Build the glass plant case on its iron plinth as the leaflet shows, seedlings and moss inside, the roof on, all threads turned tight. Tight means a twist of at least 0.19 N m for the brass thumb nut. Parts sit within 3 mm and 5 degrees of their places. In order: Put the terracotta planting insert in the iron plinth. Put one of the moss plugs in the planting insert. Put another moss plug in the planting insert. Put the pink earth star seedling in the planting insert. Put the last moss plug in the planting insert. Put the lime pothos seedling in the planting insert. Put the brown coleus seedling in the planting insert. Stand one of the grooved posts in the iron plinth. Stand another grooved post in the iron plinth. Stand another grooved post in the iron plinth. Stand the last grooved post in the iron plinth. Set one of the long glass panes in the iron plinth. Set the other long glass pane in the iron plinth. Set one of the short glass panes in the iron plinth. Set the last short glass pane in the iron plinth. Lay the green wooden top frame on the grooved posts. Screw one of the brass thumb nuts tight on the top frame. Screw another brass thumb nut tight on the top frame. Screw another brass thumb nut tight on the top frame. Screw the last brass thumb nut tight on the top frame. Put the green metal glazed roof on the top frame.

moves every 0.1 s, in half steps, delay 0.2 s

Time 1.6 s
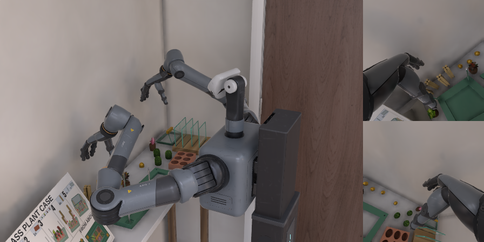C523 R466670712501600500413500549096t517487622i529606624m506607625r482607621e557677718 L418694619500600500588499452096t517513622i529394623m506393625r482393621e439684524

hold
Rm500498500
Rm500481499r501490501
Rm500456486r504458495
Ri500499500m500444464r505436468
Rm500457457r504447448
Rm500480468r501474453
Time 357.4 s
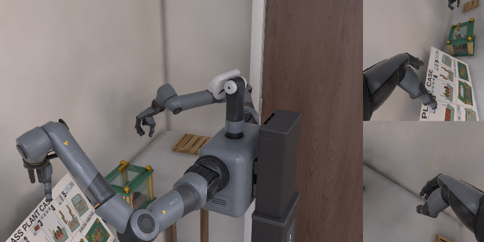C523 R455704696500600500410500544027t517525623i525568624m506568624r487540567e563667717 L394671531500600500536500407096t517513622i529394623m506393625r482393621e465679489

done
